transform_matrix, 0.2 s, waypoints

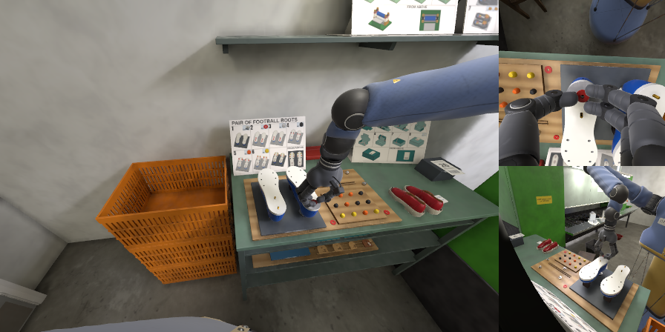R 589 -53 141, 0 0 -100, -47 88 0, 9, tips 0 -18 159, 15 14 160, -15 14 160. Base. Camera 136 26 638, 72 29 -64, 37 -93 0
matrix: -0.881 -0.473 0.000 0.589 -0.473 0.881 -0.002 -0.053 0.001 -0.002 -1.000 0.141; gripper: 0.009; thumb: 0.000 -0.018 0.159; index: 0.015 0.014 0.160; middle: -0.015 0.014 0.160
base: 0.000 0.000 0.000

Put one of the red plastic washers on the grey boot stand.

matrix: -0.881 -0.473 -0.002 0.589 -0.473 0.881 -0.003 -0.053 0.003 -0.002 -1.000 0.137; gripper: 0.000; thumb: 0.000 -0.014 0.158; index: 0.015 0.011 0.159; middle: -0.015 0.011 0.159
